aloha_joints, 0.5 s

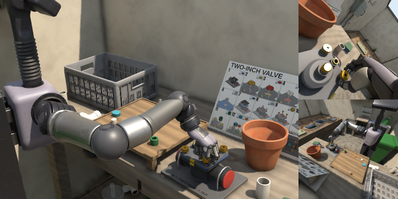R joints 154 81 27 110 62 90 -86, 444 -425 123, 0 2 -100, 36 -93 -2, 25, tips 12 20 104, 20 58 105, 5 59 105, -8 34 52. Torso joints 773. Base. Camera -179 -1133 768, 47 78 -42, 85 -53 -4
[2.689, 1.409, 0.475, 1.918, 1.082, 1.568, -1.508, 0.31, 0.012, 0.020, 0.104, 0.020, 0.058, 0.105, 0.005, 0.059, 0.105, -0.008, 0.034, 0.052, 0.773, 0.000, 0.000, 0.000]

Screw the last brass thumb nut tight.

[2.667, 1.674, 0.642, 1.988, 0.974, 1.456, -2.042, 0.08, 0.012, 0.026, 0.104, 0.020, 0.054, 0.105, 0.005, 0.055, 0.105, -0.008, 0.034, 0.055, 0.774, 0.000, 0.000, 0.000]
